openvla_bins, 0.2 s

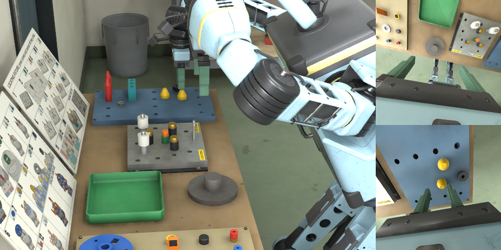R -23 -135 1969, 0 89 46, -9 -46 88, 41. L 30 -104 1436, 0 89 47, -9 -46 88, 110. Base. Camera 855, 0 -89 -46

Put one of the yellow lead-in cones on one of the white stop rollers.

131 130 137 128 128 128 94 128 128 128 128 128 128 255 128 128 128
